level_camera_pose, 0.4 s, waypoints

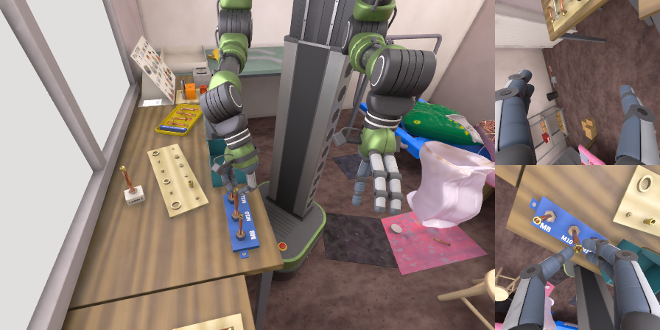R -20 462 436, -9 100 2, -77 -8 63, 14, tips 0 -14 145, 12 16 146, -12 20 146. L 241 344 293, -13 70 -70, 13 71 69, 126, tips 0 75 145, 12 -74 147, -12 -74 147. Base. Camera 601, 1 65 76, 100 -1 0
R495615359491600502423492563014t500500500i500500500m500500500 L560586323487570430513571569126t500500500i500500500m500500500 B500500500

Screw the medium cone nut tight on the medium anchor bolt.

R494615359494600493409492459017t500496500i500501500m500497500
